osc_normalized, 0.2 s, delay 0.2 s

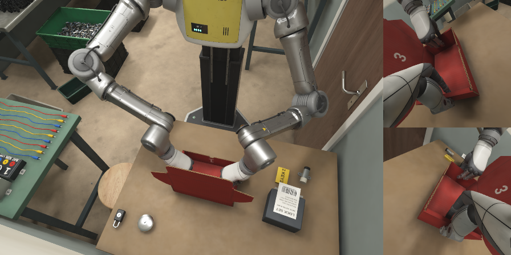R 592 -9 892, 1 -17 -98, 13 98 -17, 4, tips 15 31 134, 18 54 135, 7 49 68, -11 46 61. L 591 209 899, 0 22 -97, -34 92 21, 4, tips 15 -32 134, 19 -55 134, 7 -49 68, -11 -47 60. Base. Camera 925 202 1808, -49 -21 -84, -28 96 -7

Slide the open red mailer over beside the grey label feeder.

[0.000, 0.004, 0.001, 0.000, 0.000, 0.000, 0.88, -0.004, -0.021, 0.000, 0.000, 0.024, 0.000, 0.000, 0.000, 0.000, 0.000, 0.000, 0.000, 0.000, 0.000, 0.000, 0.000, 0.000, 0.000, 0.88, -0.003, 0.019, -0.004, -0.003, -0.023, 0.001, 0.000, 0.000, 0.000, 0.000, 0.000, 0.000, 0.000, 0.000, 0.000]
